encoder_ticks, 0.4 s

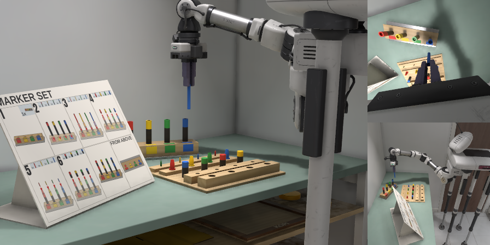R joints 49 110 -80 72 -72 106 -152, 804 -103 235, -2 2 -100, -1 -100 -2, 9. Torso joints 565. Base. Camera -597 1136 429, 74 -65 -17, -66 -76 1
2609,3299,1139,2870,1227,3251,314,9,565,0,0,2048

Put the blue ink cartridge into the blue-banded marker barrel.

2567,3277,1108,2789,1189,3235,260,8,565,0,0,2048
